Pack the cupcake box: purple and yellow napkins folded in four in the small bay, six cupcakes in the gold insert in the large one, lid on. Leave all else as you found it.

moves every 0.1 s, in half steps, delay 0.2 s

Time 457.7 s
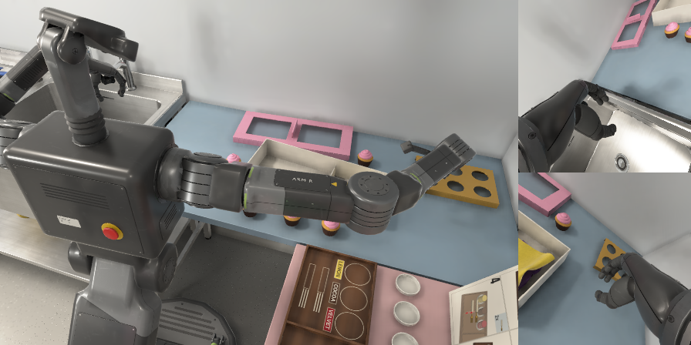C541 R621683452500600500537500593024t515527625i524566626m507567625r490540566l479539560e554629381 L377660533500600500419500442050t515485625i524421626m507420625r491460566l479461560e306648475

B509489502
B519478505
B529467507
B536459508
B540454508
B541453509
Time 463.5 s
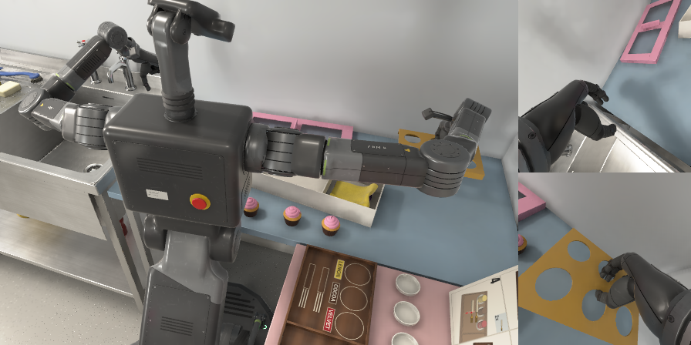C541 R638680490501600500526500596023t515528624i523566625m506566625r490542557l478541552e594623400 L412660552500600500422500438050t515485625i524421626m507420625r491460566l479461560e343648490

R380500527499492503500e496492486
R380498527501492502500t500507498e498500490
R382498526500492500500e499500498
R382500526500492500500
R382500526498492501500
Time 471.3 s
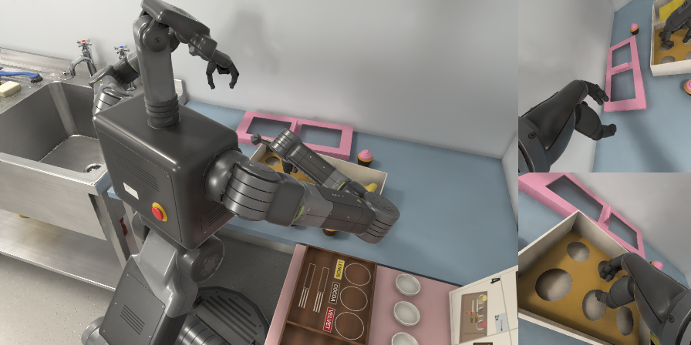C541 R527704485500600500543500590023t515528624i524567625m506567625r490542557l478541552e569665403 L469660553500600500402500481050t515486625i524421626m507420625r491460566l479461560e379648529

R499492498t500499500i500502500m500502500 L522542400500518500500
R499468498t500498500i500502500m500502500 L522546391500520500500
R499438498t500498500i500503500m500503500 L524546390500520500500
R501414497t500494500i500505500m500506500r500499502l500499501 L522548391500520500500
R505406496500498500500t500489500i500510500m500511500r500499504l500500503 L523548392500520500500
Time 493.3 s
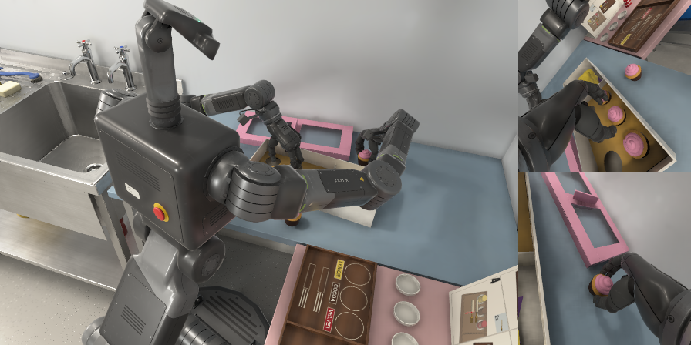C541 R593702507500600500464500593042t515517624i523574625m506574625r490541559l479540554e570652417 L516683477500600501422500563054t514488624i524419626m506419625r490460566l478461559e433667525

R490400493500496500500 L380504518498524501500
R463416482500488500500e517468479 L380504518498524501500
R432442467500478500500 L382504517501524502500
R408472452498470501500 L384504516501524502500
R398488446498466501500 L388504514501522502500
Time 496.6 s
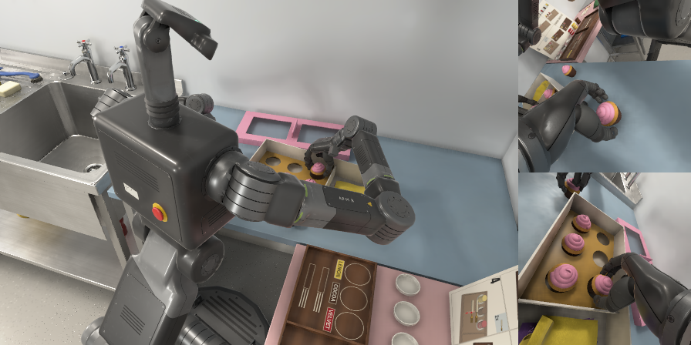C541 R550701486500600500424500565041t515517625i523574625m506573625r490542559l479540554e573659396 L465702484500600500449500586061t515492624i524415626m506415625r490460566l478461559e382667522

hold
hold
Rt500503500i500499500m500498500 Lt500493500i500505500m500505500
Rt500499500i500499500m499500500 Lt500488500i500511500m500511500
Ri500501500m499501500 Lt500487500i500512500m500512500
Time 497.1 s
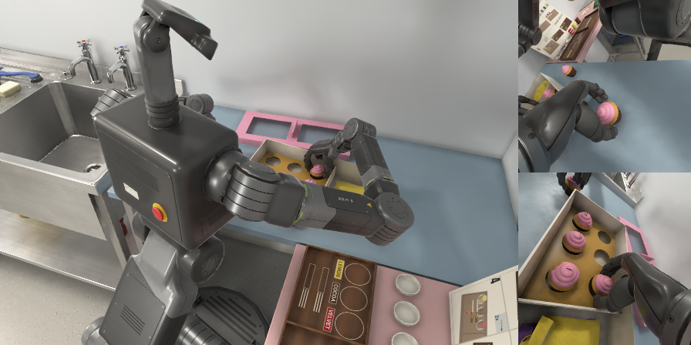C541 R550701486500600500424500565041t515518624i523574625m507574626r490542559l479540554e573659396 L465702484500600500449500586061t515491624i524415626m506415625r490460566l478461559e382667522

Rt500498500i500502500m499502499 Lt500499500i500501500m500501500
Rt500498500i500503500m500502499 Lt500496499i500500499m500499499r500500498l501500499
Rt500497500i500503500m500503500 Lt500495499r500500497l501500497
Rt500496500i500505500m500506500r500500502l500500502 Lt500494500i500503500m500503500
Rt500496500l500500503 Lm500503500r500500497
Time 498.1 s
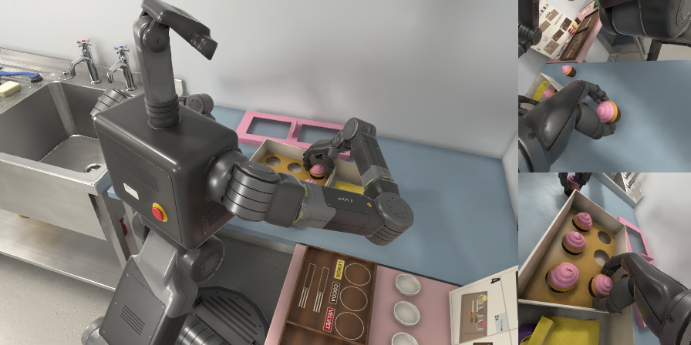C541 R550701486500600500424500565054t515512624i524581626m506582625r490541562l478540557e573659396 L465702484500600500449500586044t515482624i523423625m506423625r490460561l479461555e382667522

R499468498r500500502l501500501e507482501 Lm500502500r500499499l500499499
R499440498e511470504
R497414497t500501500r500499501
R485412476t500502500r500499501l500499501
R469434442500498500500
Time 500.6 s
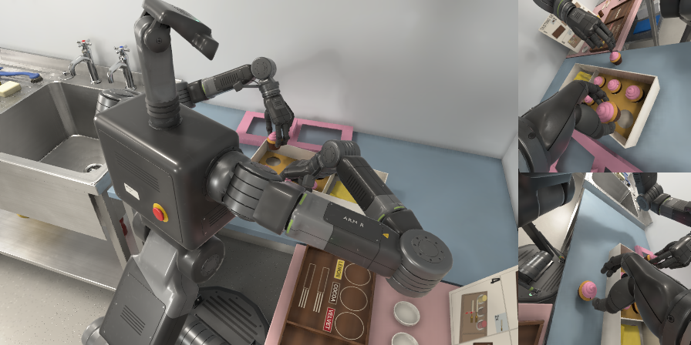C541 R526684440500600501422499563054t515512625i524581626m506582625r490540566l479539560e572641354 L514681503500600500450500587041t515481624i524424625m506425625r490459559l478459553e434660528

hold
R497524499t500497500i500503500m500503500 L497524497
R496550500t500496500i500504500m500504500 L497550497
R496566500i500504500 L497568497
R496564502 L497564499
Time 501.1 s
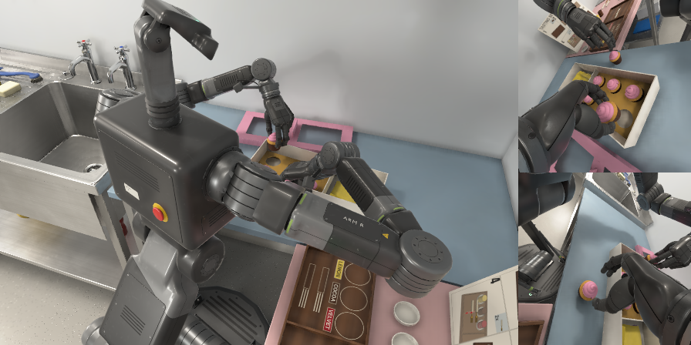C541 R526689440500600501422499563058t515510625i524583626m506584625r490540566l479539560e572643354 L514685502500600500451500587041t515481624i524424625m506425625r490459559l478459553e433662528

R496558502 L497556499t502495499i500503500
R496550502 L497548499
R497532499 L497540499
L498532501
L498520501
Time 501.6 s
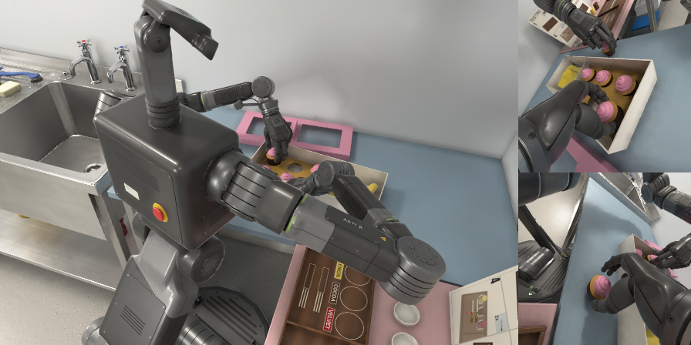C541 R526702440500600501422499563062t515508625i524585626m506585625r490540566l479539560e571647354 L514698502500600500451500587041t516481624i524424625m506425625r490459559l478459553e431668525

hold
hold
hold
hold
Lt499495500
R496496502 L496496502
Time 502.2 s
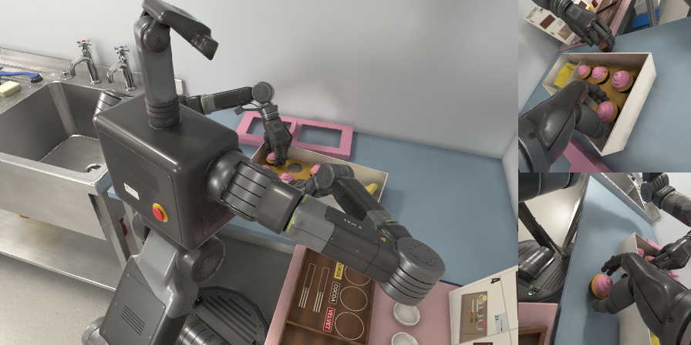C541 R526702440500600501422499563062t515508625i524585626m506585625r490540566l479539560e571647354 L514701502500600500451500587041t516481624i524424625m506425625r490459559l478459553e430669525

hold
hold
R498498501
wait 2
Rt500506500i500495500m500495500 Lt500497500i500502500m500501500
Rt500511500i500489500m500489500 Lt501500500i500501500m500501500
Rt500512500i500488500m500488500 Lt500501500i500499500m500499500
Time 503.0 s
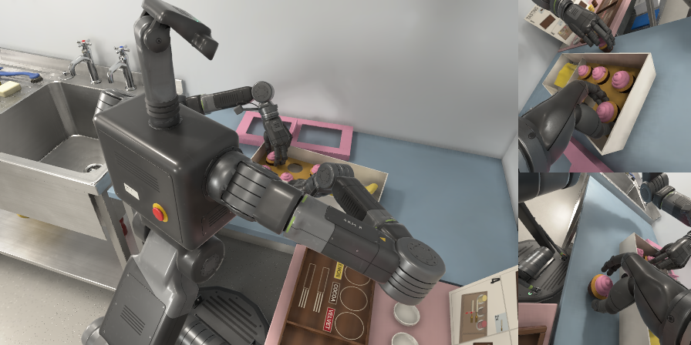C541 R526702440500600501422499563061t515509625i524584626m506585625r490540566l479539560e571647354 L514701502500600500451500587041t515481625i524424625m506424625r490459559l478459553e430669525

Rt500502500i500497500m500496500 Lt500502500i500498500m500498500
Rt500504499i500500499r500500498l500500499 Lt500502500i500497500m500497500
Rt501505499r500500497l500500497 Lt500503500i500497500m500497500
Rt501507499i500497499m500498499 Lt500505500i500495500m500495500r500500502l500500502
Rm500496499r500500497 Li500497500m500497500r500502503
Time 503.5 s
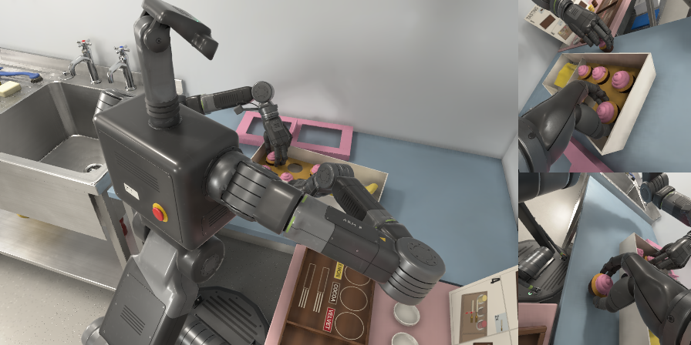C541 R526702440500600501422499563046t515517624i524578625m506578625r490540565l479539558e571647354 L514701502500600500451500587047t515484625i524421625m506422625r490459559l478459553e430669525

Rt500504500i500496500r500500497l501501498 Lr500502504l501502505
Rl501501498 Ll501502503
Rr500501497l500501498 Lt500500499r500500502l501501503
Rt500506499l500501498 Lr500500502l500500502
L497488499
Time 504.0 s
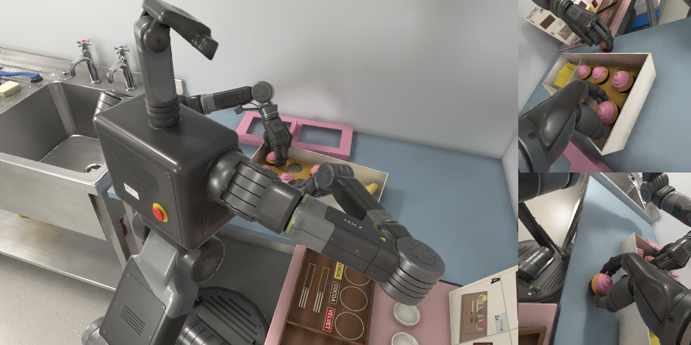C541 R526702440500600501422499563044t515517624i524576625m506576625r490541561l479540555e571647354 L514701502500600500451500587054t515488625i524418625m506419625r490461564l479461558e430669525

L497470499r500499502
L497440499
L496416500
L483410506500490500500
L464426517500476500500
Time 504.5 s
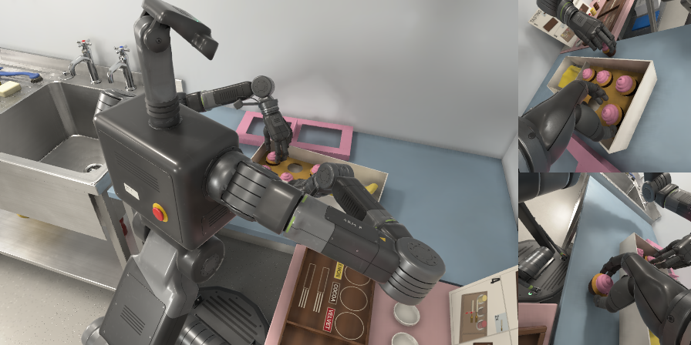C541 R526702440500600501422499563043t515518624i524576625m506576625r490541559l479541554e571647354 L514692502500600500451500587054t515488624i524418625m506419625r490460566l479461560e432665526

R498482501 L446450525500466500500
R496454502i499497500m500497500 L435470530500460500500
R496426502 L434484528500460500500e409494513
R498408501 L434490528500458500500
R500410515 L436490528498458501500
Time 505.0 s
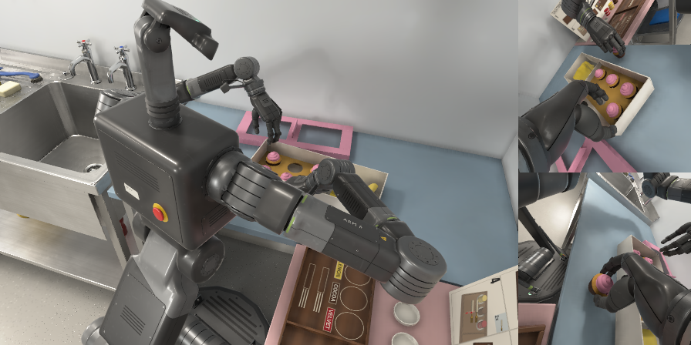C541 R525695440500600501422499563043t515518624i523576625m506576625r490541559l479541554e571645354 L503680507500600501430500571054t515488624i524418625m506419625r490460566l479461560e417662531

R505424544 L435488530498458501500
R506452574498500501500 L436490529500460500500
R509476597e523532613 L435490530500460500500
R510494608 L436490529500460500500
R512498611500502500500 L436488529500460500500
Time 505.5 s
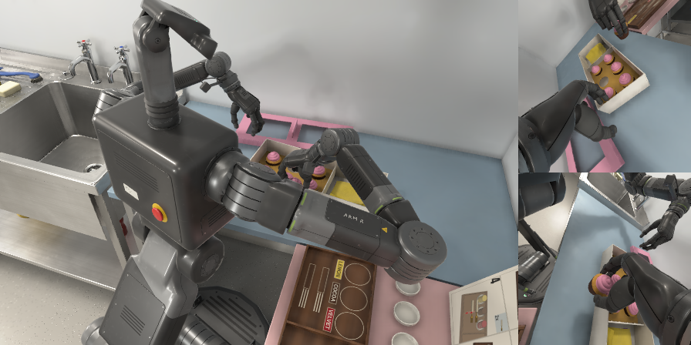C541 R527680452500600500422500563042t515518624i523575625m506575625r490541559l479541554e576647369 L487678514500600500410500543054t515488624i524418625m506419625r490460566l479461560e396659530

R511498610 L436488528500458500500
R512498607 L436488528500458500500
R512500607501502497500 L436490528500458500500
R513500604 L436488528500460500500
R510498592502502499500 L436488529500460500500
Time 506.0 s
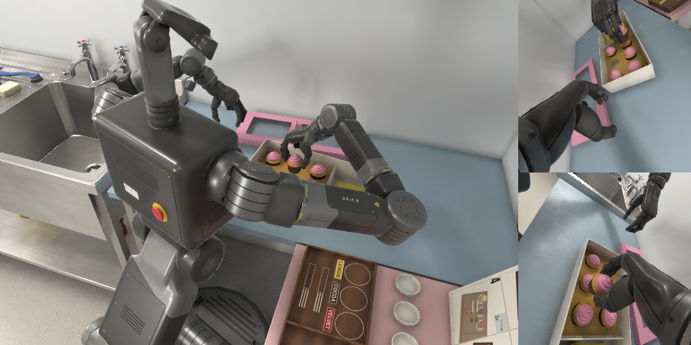C541 R530680478499600500423500564042t515518624i523575625m506575625r490541559l479541554e576652395 L472675521500600500401500510054t515488624i524418625m506419625r490460566l479461560e375652526

R508498574t499505500i500497500m500497499 L436488528500460500500
R505498544 L441490525500462500500
R505498520 L447490520501466502500
L464492512501476502500
L483494506500486500500
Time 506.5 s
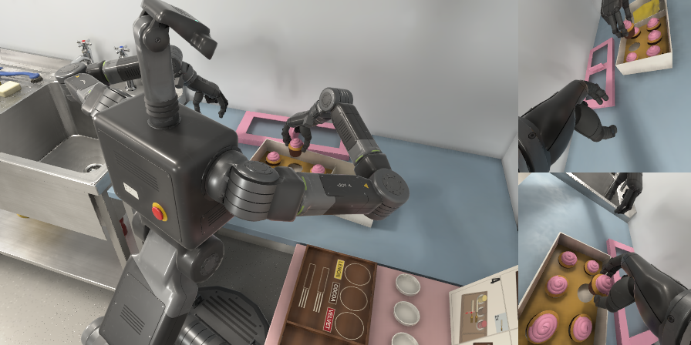C541 R531680494500600500424500564042t514518624i523575626m506575625r490541559l479541554e573652409 L457674528500600500402500478054t515488624i524418625m506419625r490460566l479461560e357637517

L496496500500496500500
hold
hold
hold
hold
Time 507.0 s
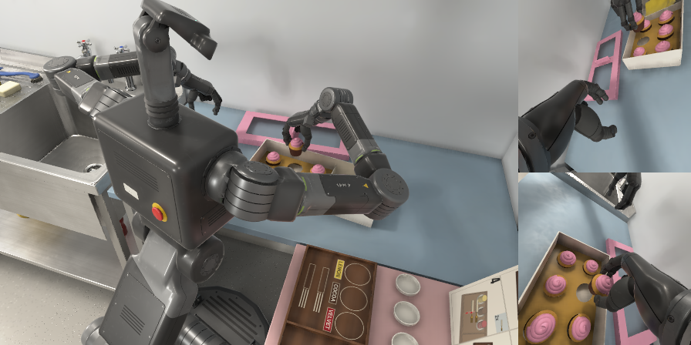C541 R531680494500600500424500565042t514518624i523575626m506575625r490541559l479541554e573652409 L455673529500600500404500473054t515488624i524418625m506419625r490460566l479461560e355633515

R502498495 L503498497
R504500494
L503500497
hold
hold
Rt501506499
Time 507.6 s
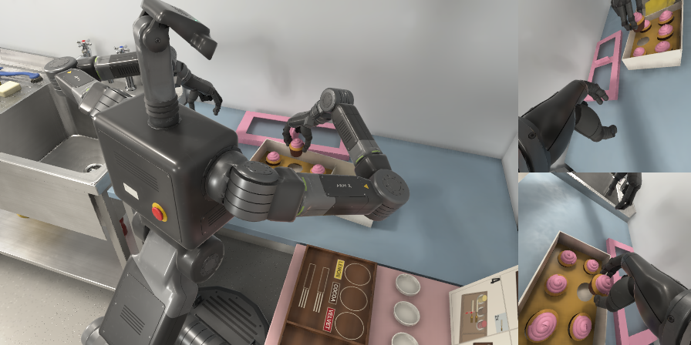C541 R532681494500600500424500564042t514518624i523575626m506575625r490541559l479541554e573653409 L455673529500600500404500473054t515488624i524418625m506419625r490460566l479461560e355634516

R499500498
R500520500
R498546501e496516495
R498564501e494522492
R499564498
R501558497
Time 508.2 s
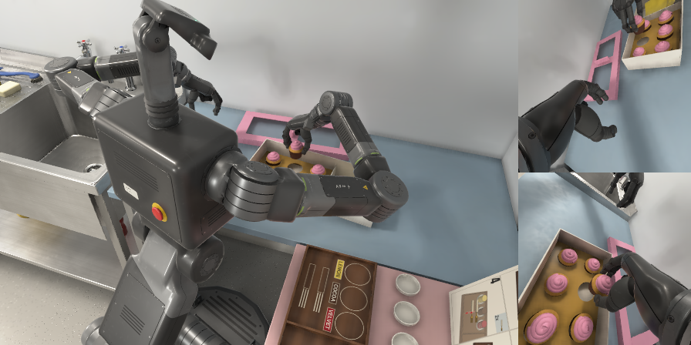C541 R531686494500600500424500565041t515519624i523575626m506575625r490541559l479541554e572655408 L455673529500600500404500473054t515488624i524418625m506419625r490460566l479461560e355634516

R501548497
R501540497
R499532498
R500520500
hold
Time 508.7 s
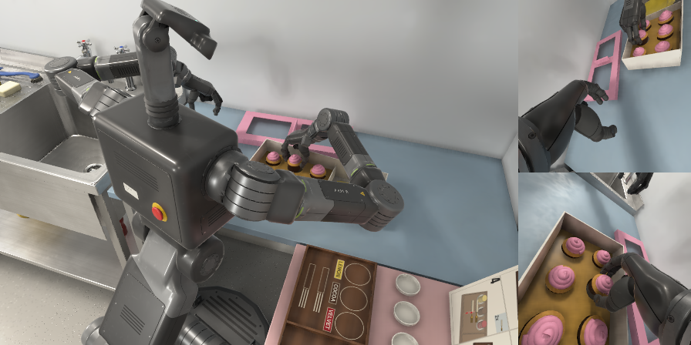C541 R531699494500600500424500565041t515519624i523575626m506575625r490541559l479541554e570660406 L455673529500600500404500473054t515488624i524418625m506419625r490460566l479461560e355634516

R501500497
hold
hold
Rt500503500i500498500m500498500 L533502505500506500500t500495500i500505500m500505500
Rt500501500i500499500m500499500 L566506514500512500500t500489500i500511500m500510500
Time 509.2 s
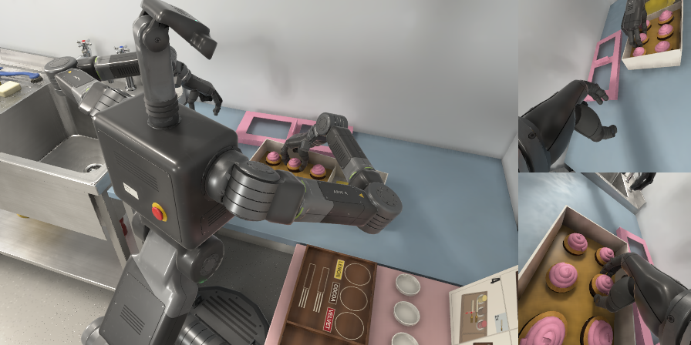C541 R531701494500600500424500564041t515519624i523575626m506575625r490541559l479541554e570661406 L455673529500600500404500473054t515488624i524418625m506419625r490460566l479461560e355634516

Rt500499500i500501500m500501500 L600512520500518500500t500488500i500512500m500512500
R503496501t500499500i500502500m500502500 L610514524500520500500t500489500i500511500m500511500e629584555
R502480499t500498500i500503500m500503500 L618514523500522500500t500498500m500505500
R500458500t500497500i500503500m500503500 L618514523502522499500t500498500m500503500
R501430497t500495500i500505500m500504500r500500502l500500502 L616512522502522499500t500501500m500499500
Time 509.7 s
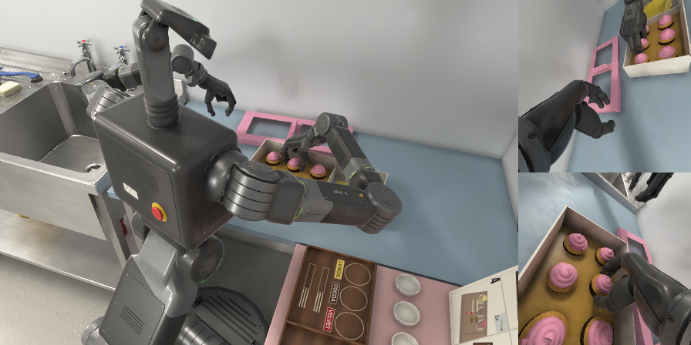C541 R531701494500600500424500565044t515517624i523576626m506577625r490541559l479541554e570661406 L474676533500600499401500484028t515475624i524432626m506432625r490460566l479461560e380654527

R504412494500502500500r500499504l500498503 L614514522502522499500t500497499i499502499m500502499r500500499l500500499
R529414482500504500500r500499505 L614514522502522499500t500499500i499500500m500501500r499500500l500501500
R556430468500508500500r500499504l501498503 L615514524502522499500t500499500i500501500m500501500
R583454455500510500500 L616514523502522499500t500496500i500502500m500501500r500500498l500500498
R595470448500512500500r500500502e522474433 L616514523502522499500r500500497l501500497
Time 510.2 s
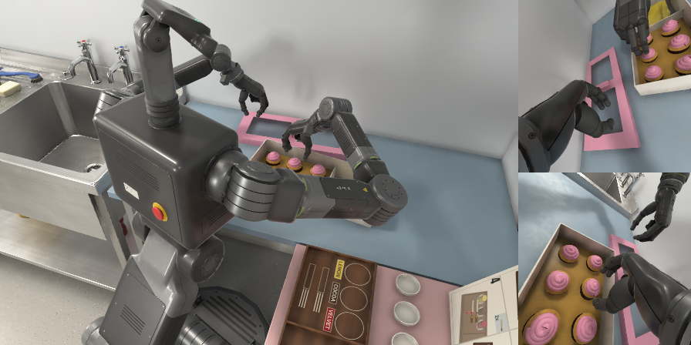C541 R535684493500600500425500566054t514512624i524582626m506581625r490540564l478539556e574653405 L501680539499600499400499503025t515474624i523435625m506434625r490460566l478461559e409659532

R600480445500514500500l500500501 L614514522501520497500t500500501i500499500m500500501r501500500l501500500
R602482444500514500500 L608512523501520497500r500500502
R600482445500514500500l500500501 L589510521501516497500t500502500
R599484448500512500500l500501501 L567508516502512499500i500499500
R597482447497512499500 L535504510502506499500
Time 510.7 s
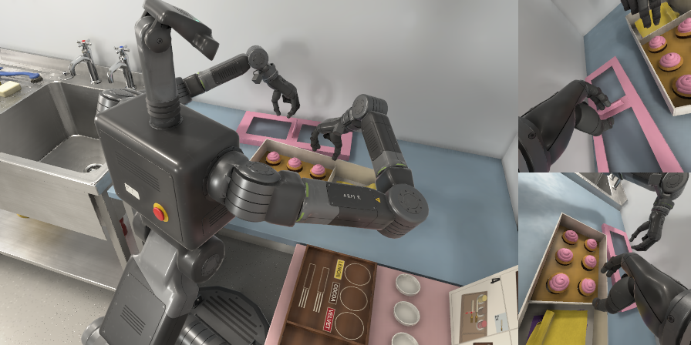C541 R558678481500600501432499573054t514512624i524582626m506581625r490540566l479538559e577648389 L529683545499600499402499521024t515473625i524435625m506434626r490460566l479461559e438655529

R597482447497514499500 L511500506
R599480448499514498500 L497498503501500497500
R597482448500514500500e501480469
R599482448500512500500e502478475
R599482448500514500500
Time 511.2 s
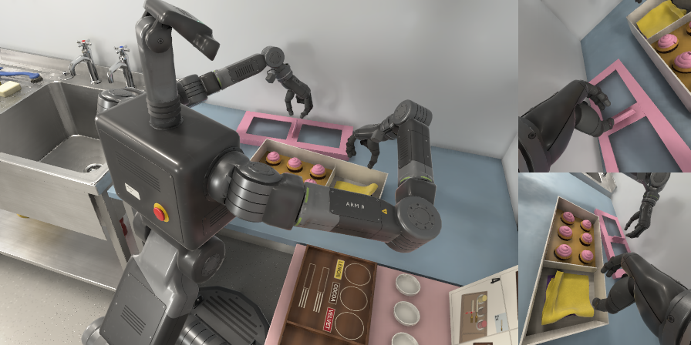C541 R582674468500600500441500580054t514512624i524582626m506581625r490540566l479539560e578644378 L536684546499600500403499525024t515473624i524434625m506434626r490460566l479461559e443653527

R599484448499514498500
R597482448499514498500
R597480447499512498500
R591480449499512498500
R576486459499510498500
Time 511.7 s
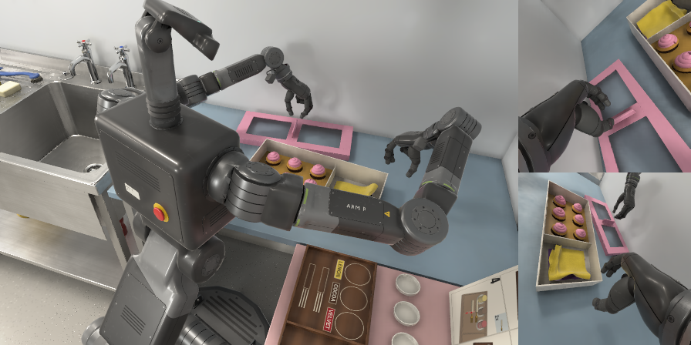C541 R606671455500600500450499587054t514512624i524582626m506581625r490540566l479539560e578640376 L536684546500600500403500525024t515473624i524434625m506434626r490460566l479461559e443654528

R555490470499508498500
R530492484
hold
hold
hold
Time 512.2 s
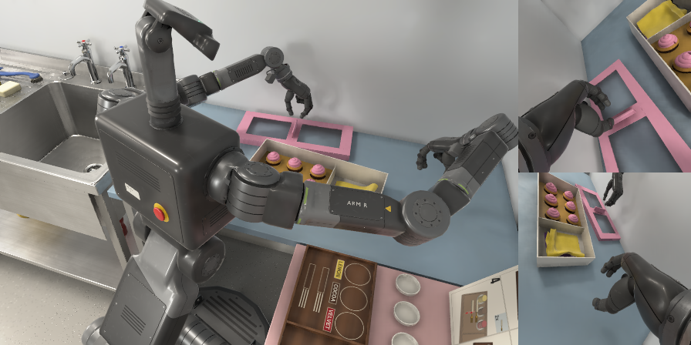C541 R621668448500600501456499590054t514512624i524582626m506581625r490540566l479539560e579638379 L536684546500600500403500525024t515473624i524434625m506434626r490460566l479461559e443654528

hold
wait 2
R494496501 L494496501
hold
R494496501
hold
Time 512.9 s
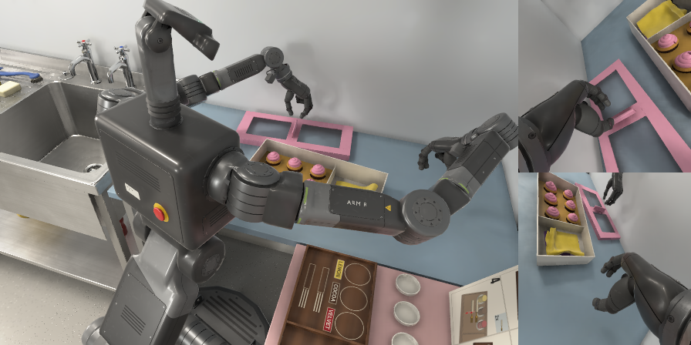C541 R621668448500600500456500590054t514512624i524582626m506581625r490540566l479539560e579638379 L536684546500600500403500525024t515473624i524434625m506434626r490460566l479461559e443654528

hold
hold
L496524500m500501499
L496548500t500496500i500502500m500504499r500500499l500499499
L496564500t500499500m500502499r500500501l500500501
L497556499t500498500i500501500r500500499l500500501
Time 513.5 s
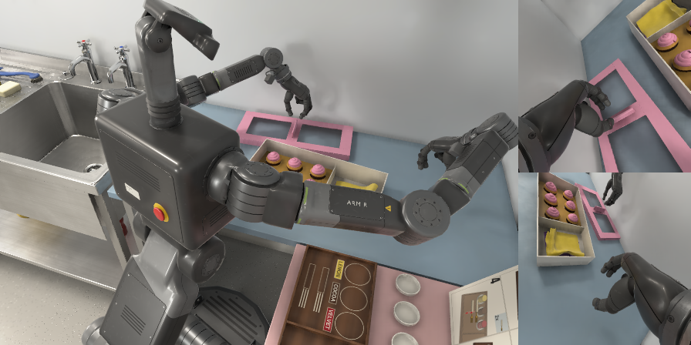C541 R621668448500600500456500590054t514512624i524582626m506581625r490540566l479539560e579638379 L535689547500600500403500525023t515472624i524434625m506435625r490460566l479461559e442656527

L497550497t500496499i500503499m500502499r500500498l500500498
L497542497t499500500i500501500m500500501r500500499l500499500
L496524500t500496500i500502500m500502500r500500499l500500499
Lt500497500r500499498l500499498
Lt500501500i500499500m500499500r500500501l500500501
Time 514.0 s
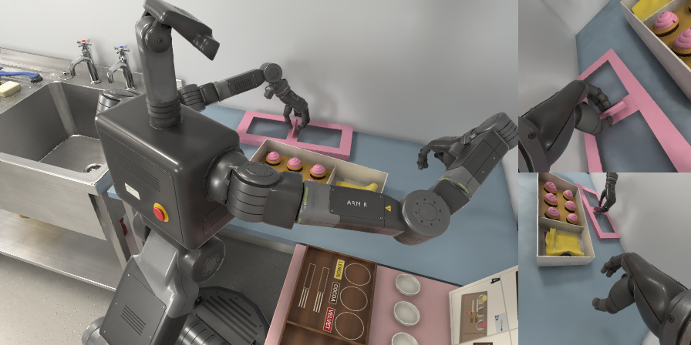C541 R621668448500600500456500590054t514512624i524582626m506581625r490540566l479539560e579638379 L535700546500600500403500525017t515469624i524437625m506437625r490460565l479461559e442661525

Lr500500502
Lr500500502
Lt500497500i500504500m500504500r500500501
L497498499
Lt500497501m500505500
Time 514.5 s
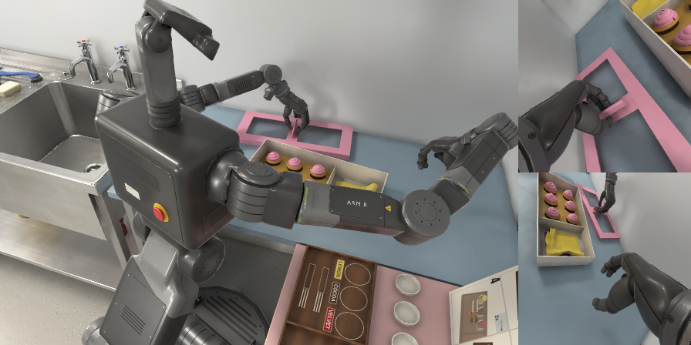C541 R621668448500600500456500590054t514512624i524582626m506581625r490540566l479539560e579638379 L535700547500600500403500525018t515470624i524437625m506437625r490460566l478461560e442661525

Lt500497500i500505500m500505500
Lt500497500m500504500
Lt500496500i500505500m500505500
Lt500496500i500505500m500505500
Lt500496500i500505500m500505500
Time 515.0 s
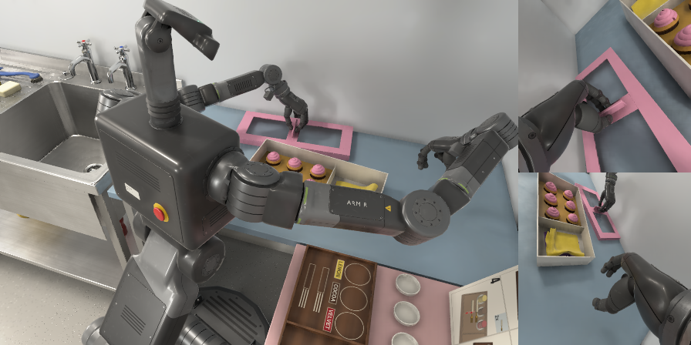C541 R621668448500600500456500590054t514512624i524582626m506581625r490540566l479539560e579638379 L535700546500600500403500525005t515464624i524444625m506444625r490460566l478461560e442661525

Lt500497499i499501499m500502499
Lt501489496i498504498m500504497r500500498l501500498
Lt502482493i498507496m499507495r500500497
Lt502480492i498509496m499509495l501500497
Lm499510495r500500497
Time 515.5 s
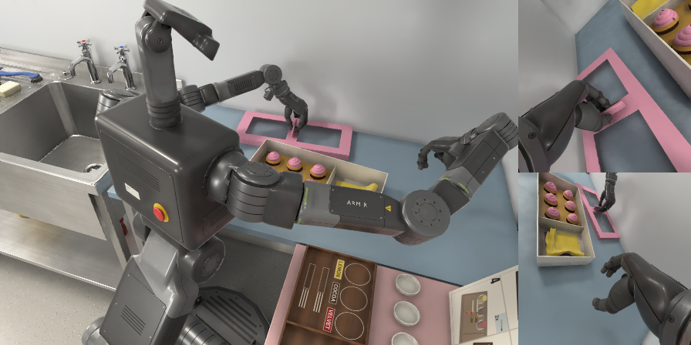C541 R621668448500600500456500590054t514512624i524582626m506581625r490540566l479539560e579638379 L535700546500600500403500525001t515462624i523446625m506446625r490460564l479461558e442661525

Lr500500497l501500498
Ll500500498
Lr500500497l500500498
hold
Lr500499497l500499498
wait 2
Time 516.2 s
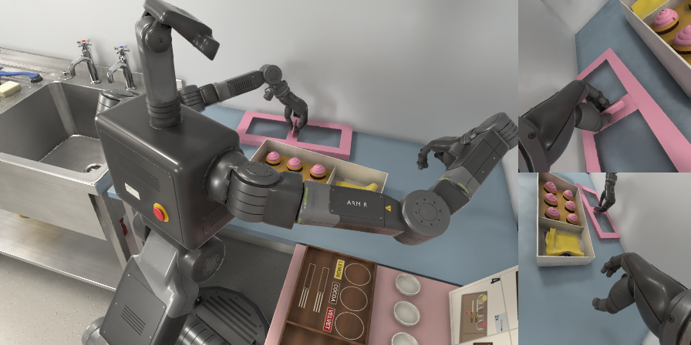C541 R621668448500600500456500590054t514512624i524582626m506581625r490540566l479539560e579638379 L535700546500600500403500525001t515462624i523446625m506446625r490459558l479460553e442661525

L497482499r499499498l500499498
L497454499
L498428501e502464514
L498416501r500499499l500499499
L497412499
L497410497
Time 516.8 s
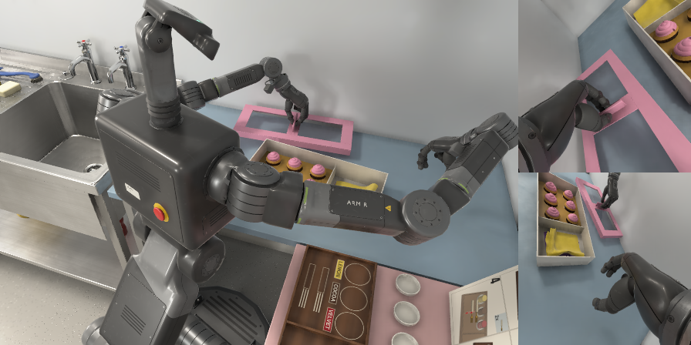C541 R621668448500600500456500590054t514512624i524582626m506581625r490540566l479539560e579638378 L535690547500600500403500525001t515462624i523446625m506446625r490458556l478458551e442656527

L500424480500502500500
L505446454500504500500
L510472425500506500500
L510488412500508500500
L509496405500508500500
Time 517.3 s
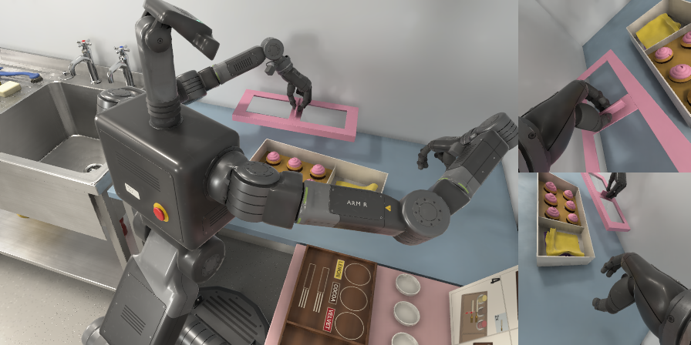C541 R621668448500600500456500590054t514512624i524582626m506581625r490540566l479539560e579638378 L536675539500600500404500527001t515462624i523446625m506446625r490458556l478458551e443651529

L510498407500508500500
L511498405498508501500
L511500405498508501500
L511498405499508498500
L509498405499508498500
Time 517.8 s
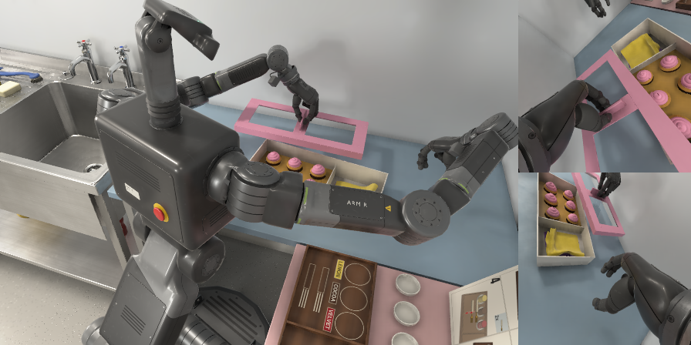C541 R621668448500600500456500590054t514512624i524582626m506581625r490540566l479539560e579638379 L540675517499600500406499533001t515462624i523446625m506446625r490458556l478458551e446655526

L511498405499508498500e526504484
L510498407498508501500
L512498406500508500500
L512498406500508500500
L511498414500506500500
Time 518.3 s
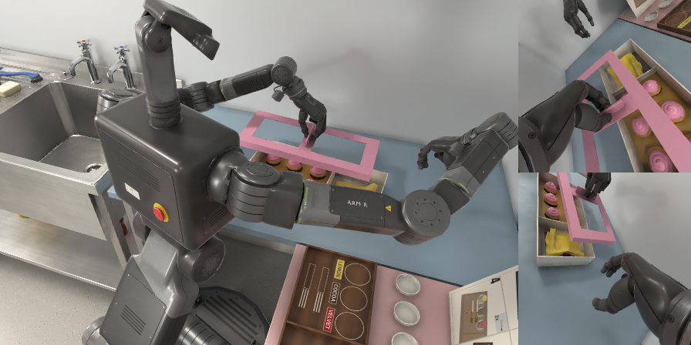C541 R621668448500600500456500590054t514512624i524582626m506581625r490540566l479539560e579638379 L543675494500600500408500539001t515462624i523446625m506446625r490458556l478458551e452657522

L508498426500506500500
L503498450
L499498474
hold
hold
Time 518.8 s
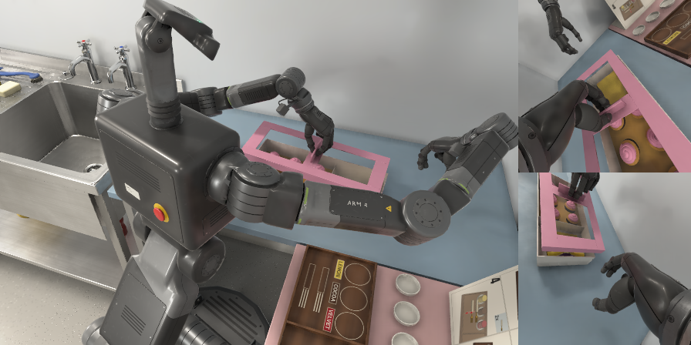C541 R621668448500600500456500590054t514512624i524582626m506581625r490540566l479539560e579638379 L545675479500600500410499543001t515462624i523446625m506446625r490458556l478458551e458657517

hold
hold
L497504503488502497500
L497512508478504495500
L495524509480504496500
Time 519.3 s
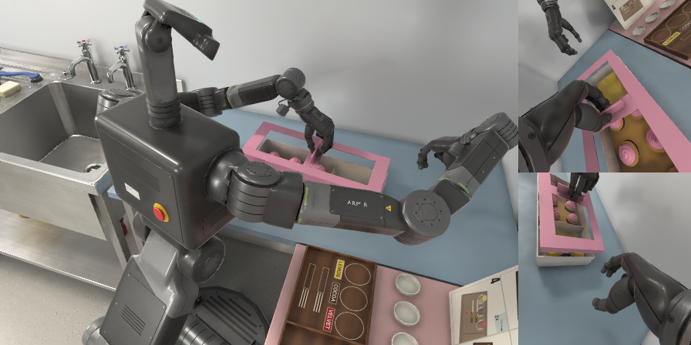C541 R621668448500600500456500590054t514512624i524582626m506581625r490540566l479539560e579638379 L545675479500600498410501543001t515462624i523446625m506446625r490458556l478458551e457658517

L496526502
L498522492
L503514488500500500500
L503506483
L503504483
